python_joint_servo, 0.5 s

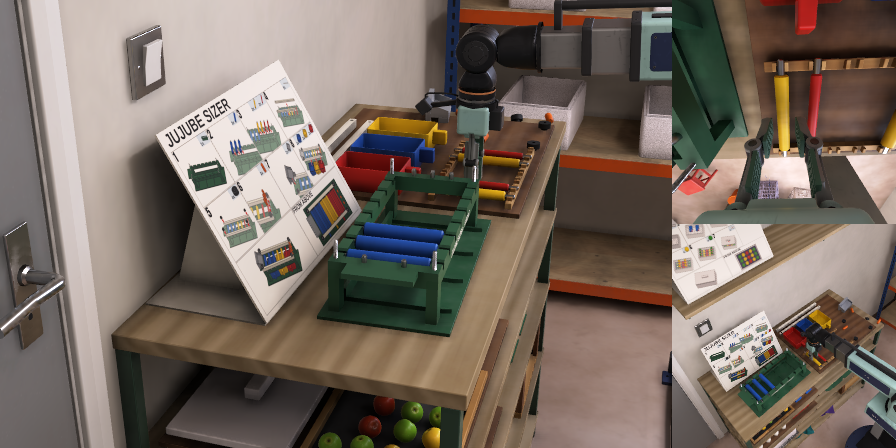R joints 88 86 54 49 0 -86 1, 66 -561 908, 0 0 -100, -100 -1 0, 29. Torso joints 690. Base. Camera 1658 -281 1526, -87 -29 -41, -32 95 -1
arm.servo_j([1.541, 1.493, 0.054, 0.049, -0.003, -1.494, 0.024])
arm.gripper.move(0.029)
torso.move(0.690)
base.move(0.000, 0.000, 0.000)

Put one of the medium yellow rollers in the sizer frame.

arm.servo_j([1.539, 1.446, 0.056, 0.051, -0.003, -1.447, 0.026])
